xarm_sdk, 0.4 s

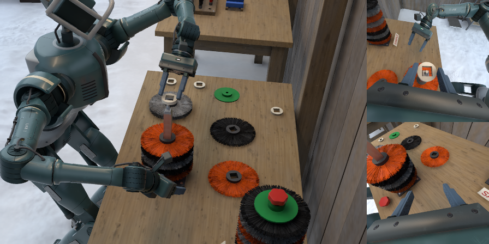R 506 -275 895, 25 70 -67, 94 -33 0, 74. L 426 -78 1078, 0 -75 -66, -100 -2 2, 48. Base. Camera 849 -1239 1932, -24 75 -62, 94 33 3
right.set_servo_cartesian([505.8, -274.9, 894.9, -179.8, -48.0, 70.3])
right.set_gripper_position(574)
left.set_servo_cartesian([426.3, -77.8, 1077.5, 178.2, -48.4, -87.6])
left.set_gripper_position(369)
base.move(0.0, 0.0, 0.0)

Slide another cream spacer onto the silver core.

right.set_servo_cartesian([506.0, -275.1, 894.9, -179.8, -48.0, 70.3])
left.set_servo_cartesian([424.8, -81.6, 1058.2, 178.1, -48.4, -87.5])
left.set_gripper_position(293)
base.move(-0.1, -0.2, 0.0)
